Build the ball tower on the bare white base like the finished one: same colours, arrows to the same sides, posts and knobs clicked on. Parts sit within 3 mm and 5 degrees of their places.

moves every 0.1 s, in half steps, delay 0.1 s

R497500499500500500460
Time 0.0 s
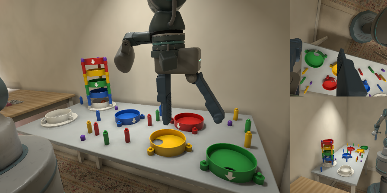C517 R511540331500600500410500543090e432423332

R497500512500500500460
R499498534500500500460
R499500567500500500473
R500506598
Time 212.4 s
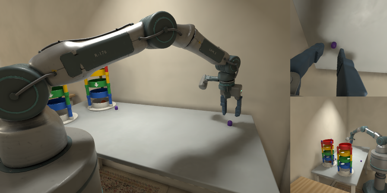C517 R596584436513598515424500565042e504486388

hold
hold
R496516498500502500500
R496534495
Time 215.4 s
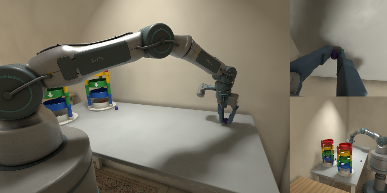C517 R591594438513598515424500565020e502493390

B500556500
B500560500
B500564500
R500502500 B500568500
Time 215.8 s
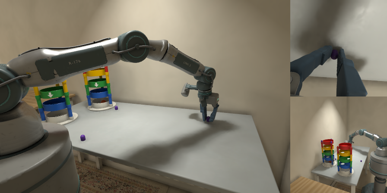C517 R572596447513598515424500565020e483497399

B500571500
R497500500 B501571500
B501570500
B500568500
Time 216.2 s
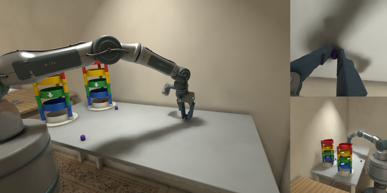C517 R546596460513598515424500565020e457498412

B500565500
B500559500
B500552500
B500544500
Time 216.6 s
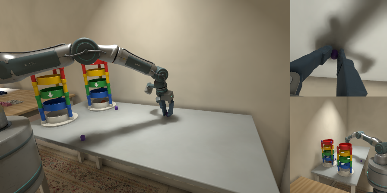C517 R521596471513598515424500565020e433498424

B500536500
B500526500
B500516500
hold
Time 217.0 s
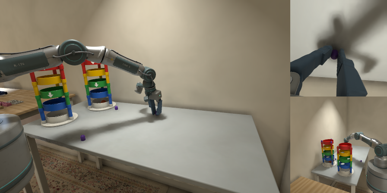C517 R507596478513598515424500565020e419498430

hold
hold
hold
hold
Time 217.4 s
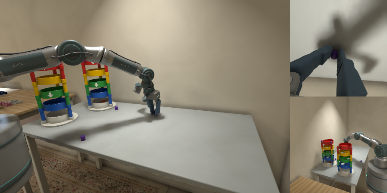C517 R506596478513598515424500565020e417498431

hold
hold
R485484489
R470468478
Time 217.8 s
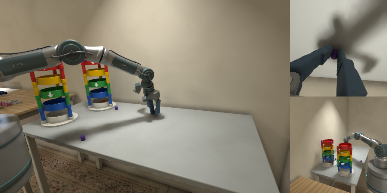C517 R506596479513598515424500565020e417498431

R444446464
R422438456500502500500
R405428452
R401428454498502501500
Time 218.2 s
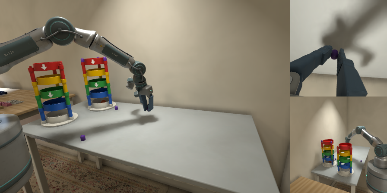C517 R494585471514598516425500566020e412477427

R400428455
R397430458498502504500
R395430462
R396430464499502501500
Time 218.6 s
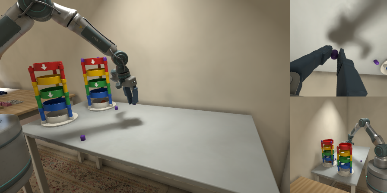C517 R473570462514598515426500567020e397452421

R394430469499502501500
R393430470
R391432474500502503500
R391432477
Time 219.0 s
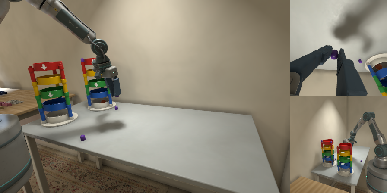C517 R452555456515598515426501568020e379434414

R390432484500502503500
R390432487
R389432489499502501500
R388432492499502501500
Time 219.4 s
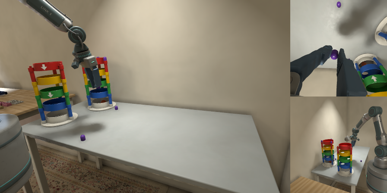C517 R430541452515598515427500569020e357423406

R387432496
R387434502500502503500
R387436508
R387436512500502503500
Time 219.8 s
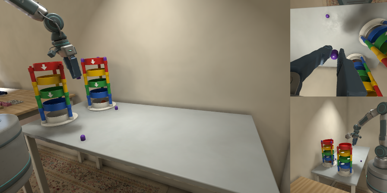C517 R407527452515598514429501570020e334417394

R387438515
R385440517500502503500
R385442523
R384444527
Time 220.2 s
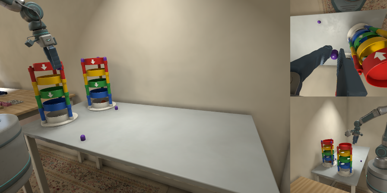C517 R383515455516598514430501571020e318418379

R385446532500502503500
R384450536
R382458540
R385466544501500504500
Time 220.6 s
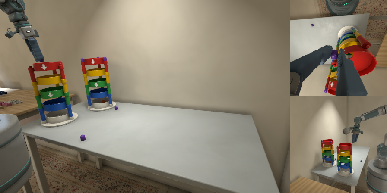C517 R360504461516598513430502572020e318420366

R398484542501502504500
R415502537
R444520526
R469526515
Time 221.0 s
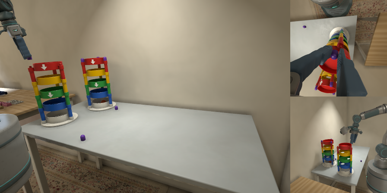C517 R341502469515598513431501572020e325419367

R489520506
hold
hold
R499500499
R499502499
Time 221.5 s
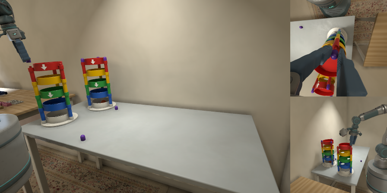C517 R338505470514598514431500572020e326419370

R501506499501500501500
R503510500504500504500
R504512498506502505500
R503512497
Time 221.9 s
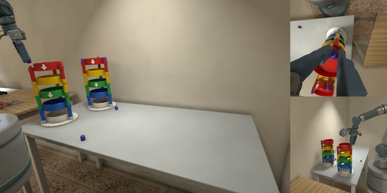C517 R339506470513598515431497573020e326419369

R500512497
R498514499
R498514499
R500514500
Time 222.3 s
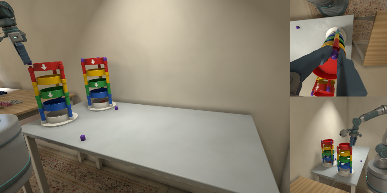C517 R339509470512598516432496573020e326419369

R500512497
R501512496
R501514496
R500516497
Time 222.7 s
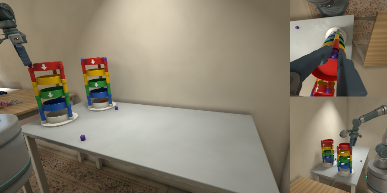C517 R339511470512598516432496573020e326418370

R498512499
R500514497
R500520497
R500524497
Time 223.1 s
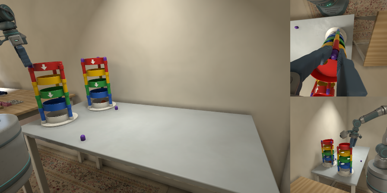C517 R339512470513598517432496573020e326418370

R500528497
R500532497
R500502500500500500500
R500502500499500502500
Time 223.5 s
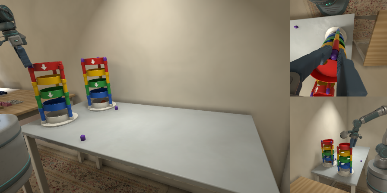C517 R339512470513598518432496573020e326418370

hold
hold
hold
hold
R500502497499500502522
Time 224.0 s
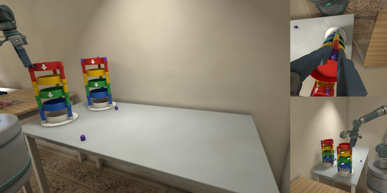C517 R339512470512598517432496573020e326419370

hold
hold
R500500497
R500498497
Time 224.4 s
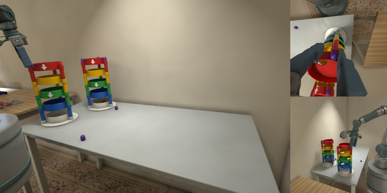C517 R339512470512598517432496573042e326418370

R500482497497500497500
R498462499495500493500
R503450497495500493500
R511450491497500497500
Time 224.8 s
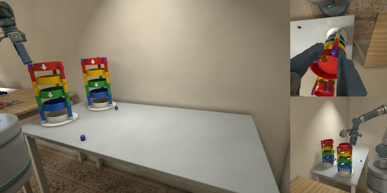C517 R339507470514598515432499573042e326419370

R541468473497500503500
R572492455497502503500
R597512440497504503500
R607524433494506503500
